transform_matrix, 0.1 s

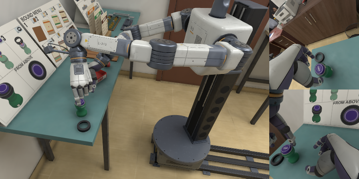R 692 114 56, 15 72 -68, 98 -19 0, 38, tips 15 11 124, 15 83 125, 6 43 75, -10 40 66, -21 39 59. L 711 213 98, 1 0 -100, 4 -100 0, 41, tips 15 -8 124, 15 -86 125, 6 -43 74, -10 -40 66, -22 -39 59. Base. Camera 649 791 599, -21 -75 -63, -97 22 7
right matrix: 0.128 0.981 0.146 0.692 0.665 -0.194 0.721 0.114 0.736 0.004 -0.677 0.056; gripper: 0.038; thumb: 0.015 0.011 0.124; index: 0.015 0.083 0.125; middle: 0.006 0.043 0.075; ring: -0.010 0.040 0.066; little: -0.021 0.039 0.059
left matrix: 0.999 0.036 0.008 0.711 0.036 -0.999 -0.001 0.213 0.008 0.002 -1.000 0.098; gripper: 0.041; thumb: 0.015 -0.008 0.124; index: 0.015 -0.086 0.125; middle: 0.006 -0.043 0.074; ring: -0.010 -0.040 0.066; little: -0.022 -0.039 0.059
base: 0.000 0.000 0.000

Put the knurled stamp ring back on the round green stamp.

right matrix: 0.128 0.981 0.146 0.692 0.668 -0.194 0.719 0.114 0.733 0.005 -0.680 0.056; gripper: 0.037; little: -0.022 0.039 0.059
left matrix: 0.973 -0.232 0.007 0.709 -0.232 -0.973 -0.003 0.225 0.008 0.002 -1.000 0.107; index: 0.014 -0.086 0.125; ring: -0.010 -0.040 0.065
